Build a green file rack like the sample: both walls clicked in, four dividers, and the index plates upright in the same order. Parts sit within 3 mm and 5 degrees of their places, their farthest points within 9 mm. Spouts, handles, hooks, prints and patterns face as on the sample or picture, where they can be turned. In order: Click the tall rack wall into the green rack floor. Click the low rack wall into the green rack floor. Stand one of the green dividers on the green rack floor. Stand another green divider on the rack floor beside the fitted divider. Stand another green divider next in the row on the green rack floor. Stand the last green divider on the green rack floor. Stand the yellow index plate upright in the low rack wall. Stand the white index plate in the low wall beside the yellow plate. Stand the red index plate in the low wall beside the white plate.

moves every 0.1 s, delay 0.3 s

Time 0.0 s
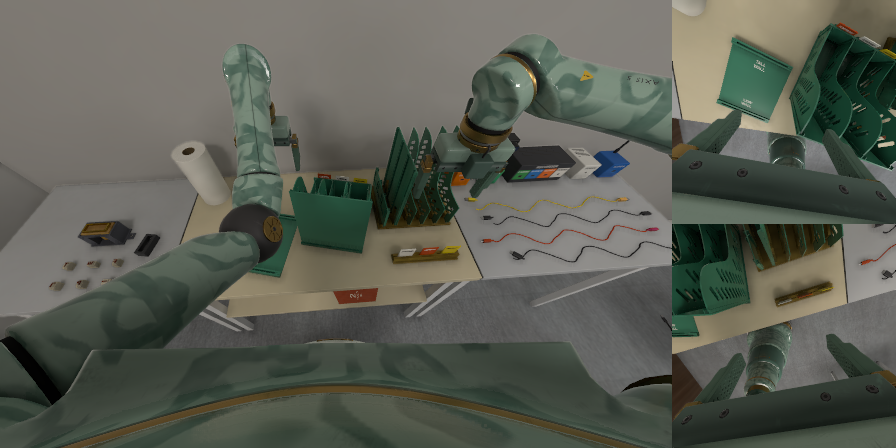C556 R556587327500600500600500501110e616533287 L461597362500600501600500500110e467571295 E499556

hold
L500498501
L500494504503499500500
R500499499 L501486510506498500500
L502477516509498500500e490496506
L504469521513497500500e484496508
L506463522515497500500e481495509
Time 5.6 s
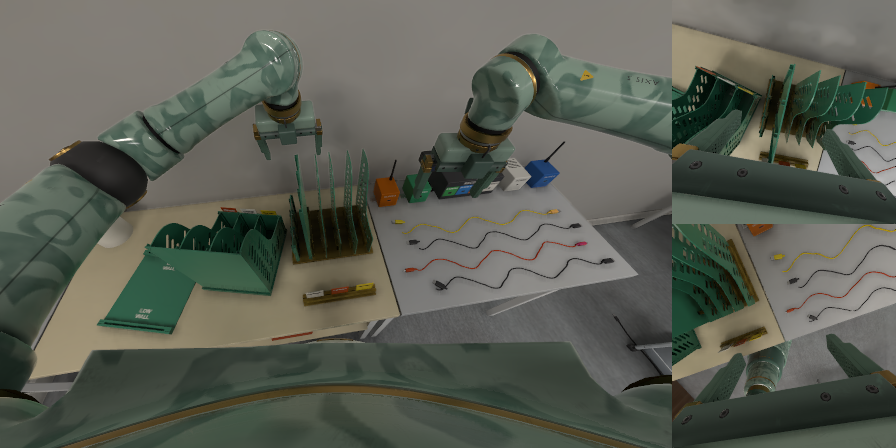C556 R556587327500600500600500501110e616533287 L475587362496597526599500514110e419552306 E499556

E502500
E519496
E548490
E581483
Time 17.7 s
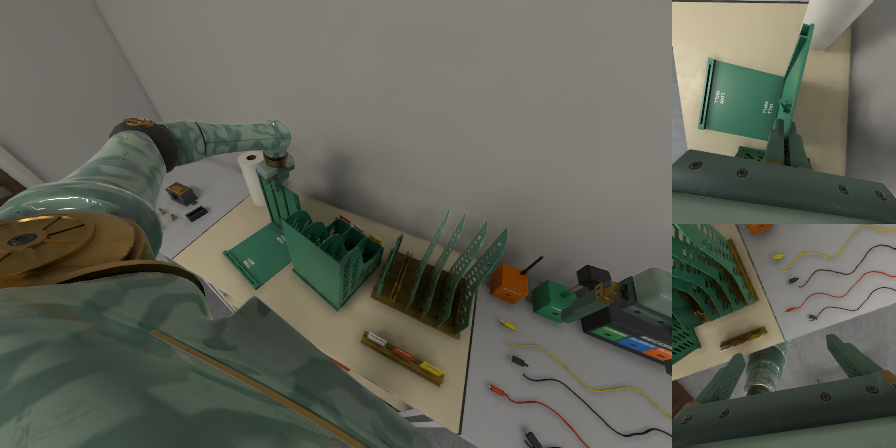C548 R602590272500600500580500441110e626536204 L450622403481596518569499573003e419547338 E536548

L500495499
L500494499
hold
hold
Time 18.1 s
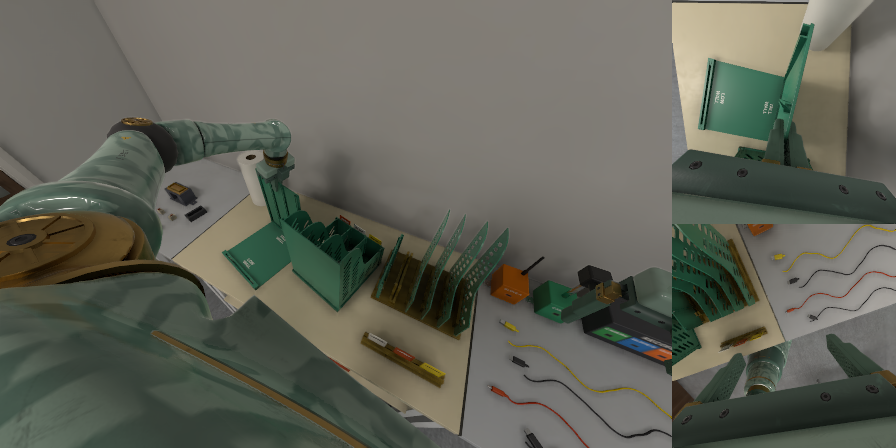C548 R602590271500600500580500441110e626535202 L450622402481596518569500573003e418547336 E536548

L500498499
hold
L500500499
L500503499500500500525
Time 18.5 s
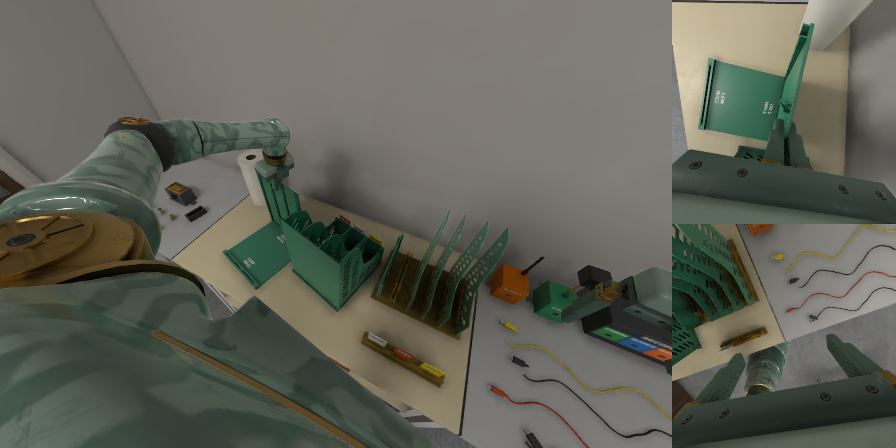C548 R602590271500600500580500441110e626535203 L450621402482597518569499573003e418547336 E536548

hold
L500501499
hold
L499498499
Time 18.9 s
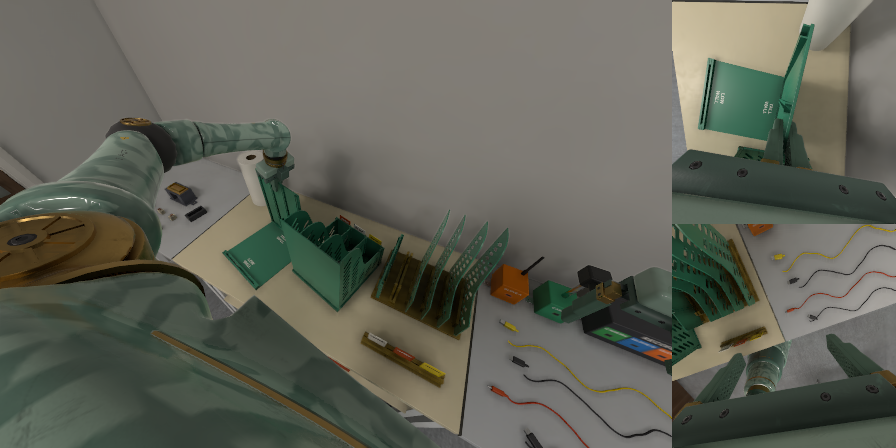C548 R602590271500600500580500441110e626535203 L450622402482597519569499573021e418547337 E536548

L500489499
L500478499
L502463498499501500500
L507453496499502500500
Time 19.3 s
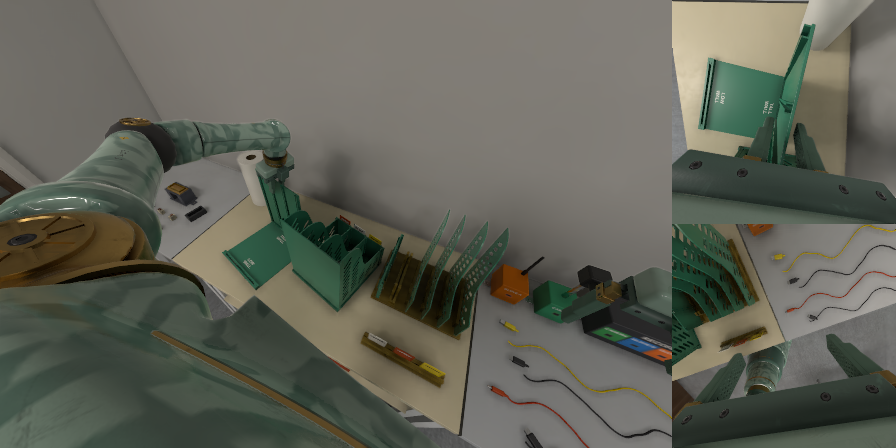C548 R602590271500600500580500441110e626535203 L450621402482597518569499573028e418547336 E536548

L524458489500507500500
L541469480500513501500
L552486475500518501500
L558502474500521500500e518499509
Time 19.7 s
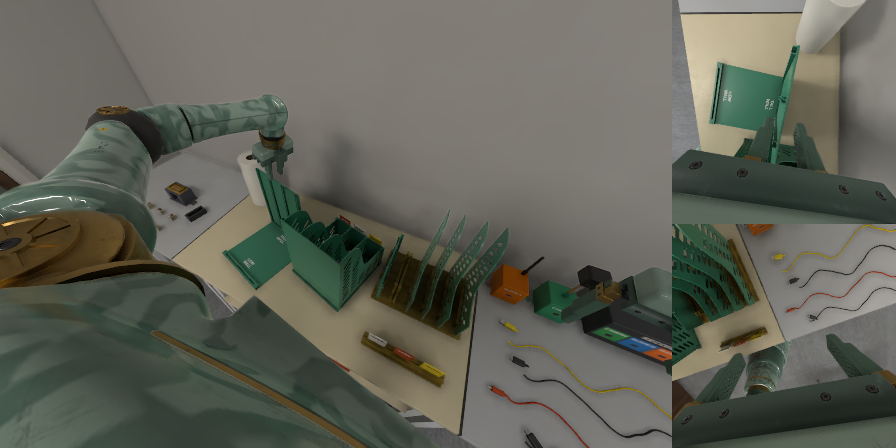C548 R602590271500600500580500441110e626535203 L453605401483597519571499571028e415542336 E536548

L559511473499524500500
L559512472499526500500
L559513471500527500500
L558513472500527499500
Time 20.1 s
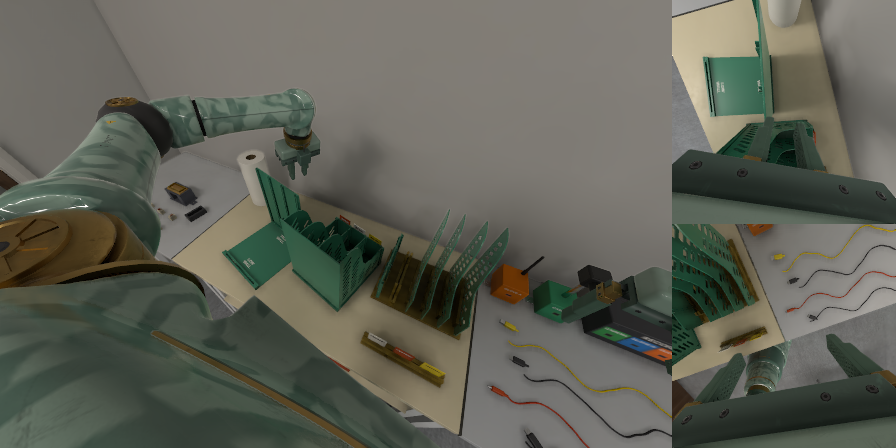C548 R602590271500600500580500441110e626535203 L475600390488596524588500548028e419540338 E536548

L558514472499527499500
L558515472500526500500
L556519473500525500500
L555523473500523499500
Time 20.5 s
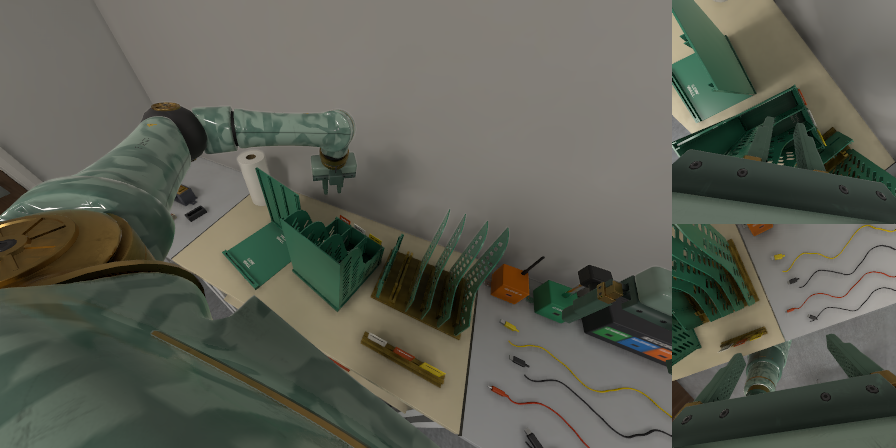C548 R602590271500600500580500441110e626535203 L501606377498596526600500508028e431543342 E536548

L552528474500520499500
L548534476500518500500
L543541479500515500500
L537547481500511499500
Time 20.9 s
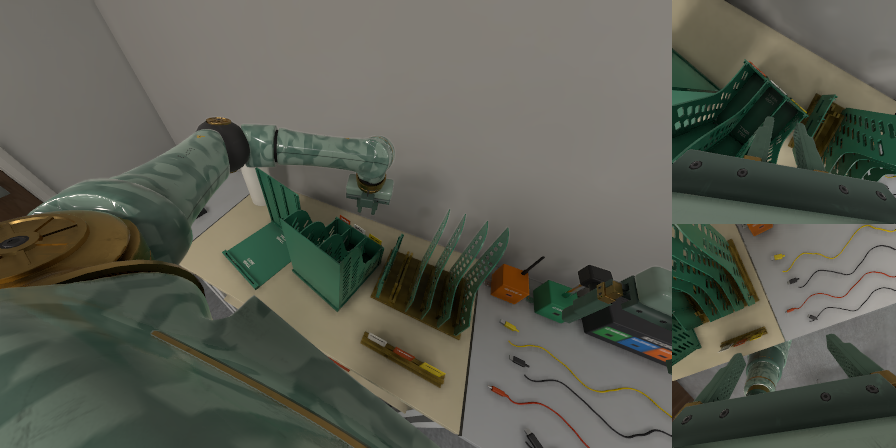C548 R602590271500600500580500441110e626535203 L526616365507597525596500472028e448550343 E536548

L526550487e528526485
L515548492500501499500e522523485
L507538496
L501526499
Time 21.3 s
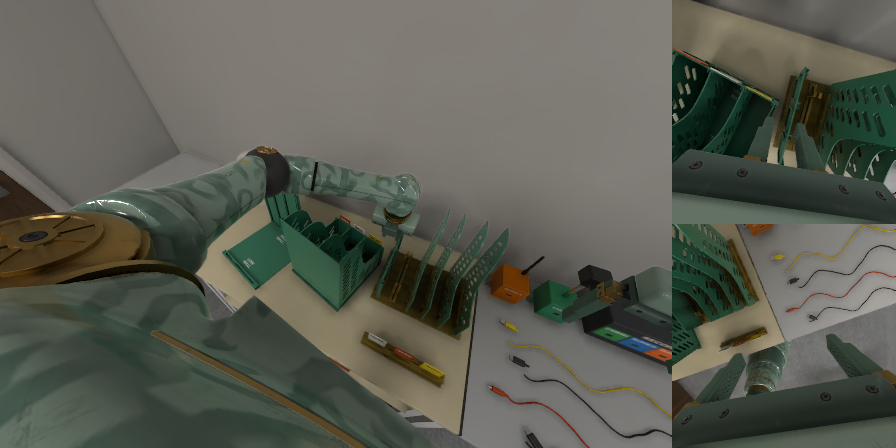C548 R602590271500600500580500441110e626535203 L544635355512597523588500453028e466561339 E536548

L499513501
hold
hold
hold
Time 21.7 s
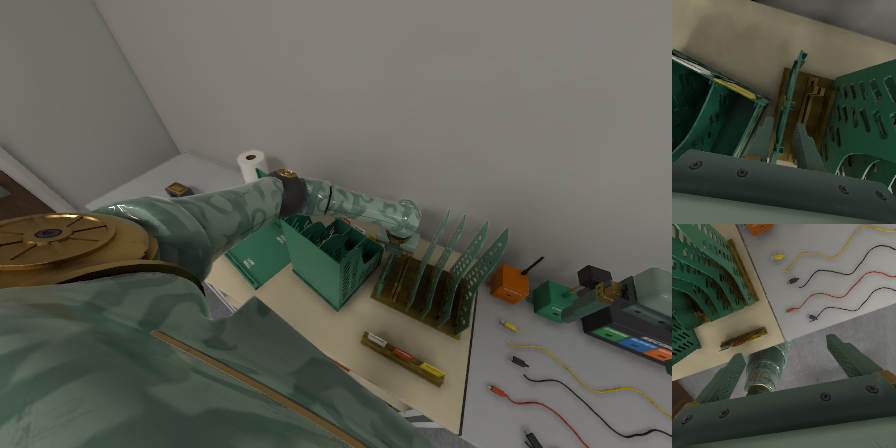C548 R602590271500600500580500441110e626535203 L547650354512597523588500453028e473570334 E536548

hold
hold
L499500500
hold
L499500500
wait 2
L500506500500501500500
L501514499
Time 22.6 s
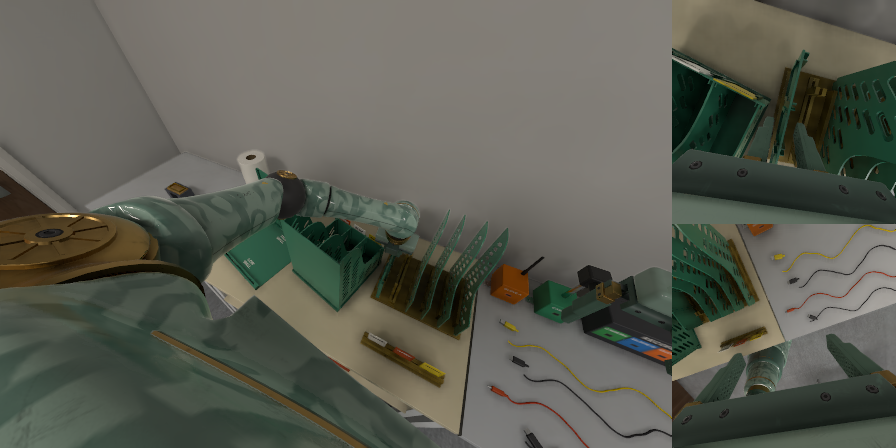C548 R602590271500600500580500441110e626535203 L547650354512597523588500453028e473570333 E536548

L501521499
L500524500
L500521499
L499515500
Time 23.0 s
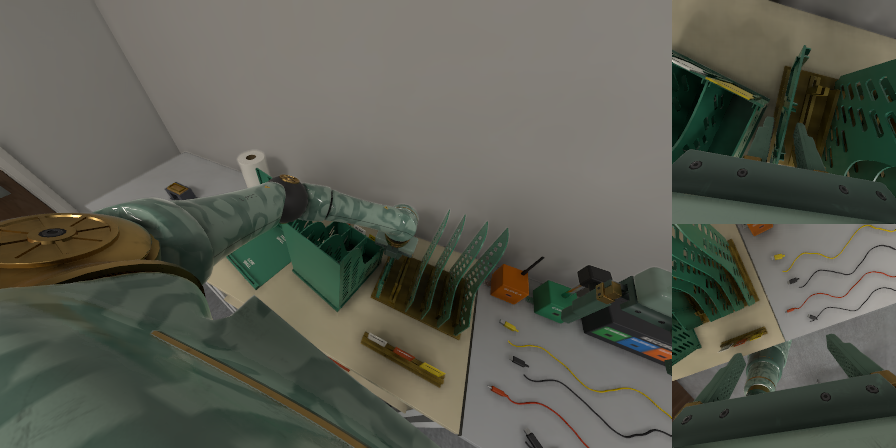C548 R602590271500600500580500441110e626535203 L548654354513597523588500452028e474572332 E536548

L500508500
hold
hold
L499500499501500500472
